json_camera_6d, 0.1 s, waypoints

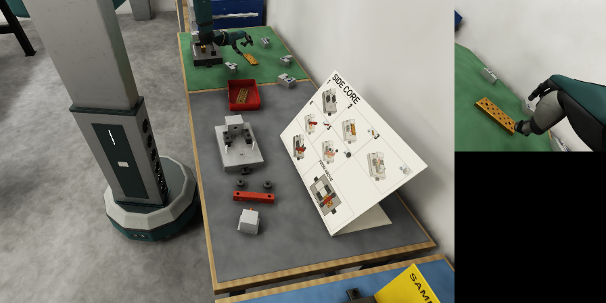R 95 -521 1365, 53 40 75, 75 -63 -19, 35, tips 15 12 125, 15 81 125, 6 43 74. Base. Camera 710, 0 -69 -72
{"arm": {"position": [0.095, -0.521, 1.365], "rotation": [-0.393, -0.667, 0.633, 0.754, -0.628, -0.194], "gripper": 0.035, "thumb": [0.015, 0.012, 0.125], "index": [0.015, 0.081, 0.125], "middle": [0.006, 0.043, 0.074]}, "base": [0.000, 0.000, 0.000]}

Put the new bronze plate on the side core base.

{"arm": {"position": [0.095, -0.532, 1.383], "rotation": [-0.420, -0.656, 0.628, 0.720, -0.662, -0.209], "gripper": 0.035, "thumb": [0.015, 0.012, 0.125], "index": [0.016, 0.081, 0.125], "middle": [0.006, 0.043, 0.073]}, "base": [0.000, 0.000, 0.000]}
